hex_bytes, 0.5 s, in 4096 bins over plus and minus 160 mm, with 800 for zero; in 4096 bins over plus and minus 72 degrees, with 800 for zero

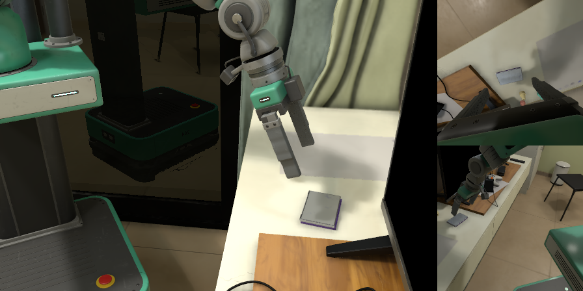R 140 386 696, 38 91 -15, 36 0 93, 110. Camera 500, -1 47 88, 100 1 0

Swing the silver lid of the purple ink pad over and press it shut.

85D8037837FF7F2800005
